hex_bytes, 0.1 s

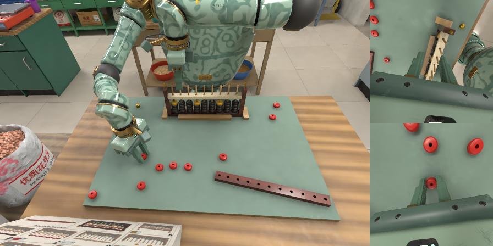R -177 533 366, 15 99 -7, -41 0 -91, 22. L -46 376 540, -3 100 0, 4 0 100, 35. Base. Camera 563, -6 73 69, 100 8 0

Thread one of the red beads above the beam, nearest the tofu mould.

81A7B1770800800800FF67EB6E988C809847794AE8800800800
